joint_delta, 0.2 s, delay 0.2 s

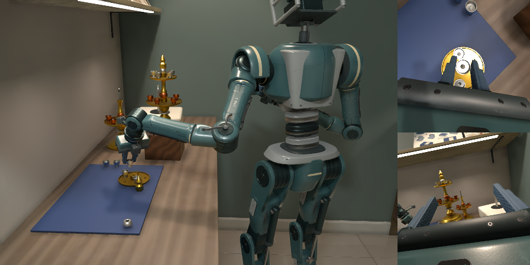R joints 2 24 -53 133 -18 -3 -146, 305 74 306, 46 80 38, 87 -50 1, 110. L joints -50 28 75 97 -104 77 -42, 115 663 93, 48 11 -87, 21 -98 0, 27. Torso joints 496. Base. Camera -1060 800 577, 90 -32 -31, -33 -94 0

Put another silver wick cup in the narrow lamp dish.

R500501500501500500500500 L523483430529481470480494 B500500500
